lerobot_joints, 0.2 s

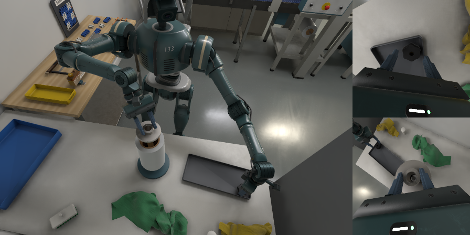R joints 106 16 -90 95 -93 61 34, 497 91 341, 38 47 -80, 76 -65 -1, 42. L joints 46 44 -16 47 -138 93 44, 505 555 55, 1 -1 -100, 90 -44 1, 66. Torso joints 429. Base. Camera 855 284 938, -59 -14 -80, -27 96 3
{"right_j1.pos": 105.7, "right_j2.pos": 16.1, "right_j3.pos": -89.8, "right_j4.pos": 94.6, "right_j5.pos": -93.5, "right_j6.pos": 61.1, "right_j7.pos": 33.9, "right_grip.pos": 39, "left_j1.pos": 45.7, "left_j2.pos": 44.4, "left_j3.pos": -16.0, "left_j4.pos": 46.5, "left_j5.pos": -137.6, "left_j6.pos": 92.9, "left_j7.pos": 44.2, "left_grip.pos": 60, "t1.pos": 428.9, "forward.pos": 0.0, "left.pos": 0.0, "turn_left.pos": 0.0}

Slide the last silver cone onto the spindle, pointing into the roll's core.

{"right_j1.pos": 103.7, "right_j2.pos": 16.6, "right_j3.pos": -91.4, "right_j4.pos": 96.2, "right_j5.pos": -96.2, "right_j6.pos": 59.2, "right_j7.pos": 35.3, "right_grip.pos": 30, "left_j1.pos": 45.2, "left_j2.pos": 43.6, "left_j3.pos": -16.5, "left_j4.pos": 44.3, "left_j5.pos": -137.7, "left_j6.pos": 90.3, "left_j7.pos": 43.5, "left_grip.pos": 60, "t1.pos": 429.0, "forward.pos": 0.0, "left.pos": 0.0, "turn_left.pos": 0.0}
